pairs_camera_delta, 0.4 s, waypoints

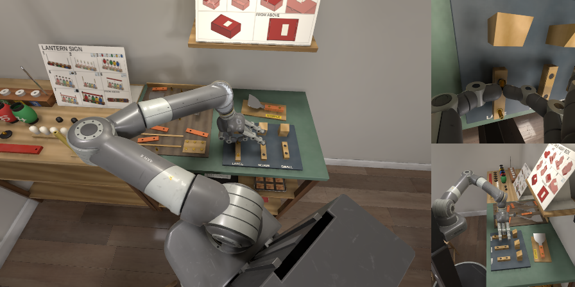R 101 -14 880, 31 55 77, 95 -12 -29, 1, tips 0 -14 158, 30 113 167, 0 10 160, -30 111 168. Base. Head -40 56. Camera 771, 0 -56 -83

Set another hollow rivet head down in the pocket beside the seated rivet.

position x=-4 y=+1 z=+2 rotation rx=+0.0 ry=-0.4 rz=+0.3 grip=-1 thumb thumb_x=+0 thumb_y=+1 thumb_z=-1 index index_x=+0 index_y=+4 index_z=-3 middle middle_x=+0 middle_y=-4 middle_z=-2 ring ring_x=+0 ring_y=+0 ring_z=+0 | base forward=+0 left=+0 turn_left=+0.0
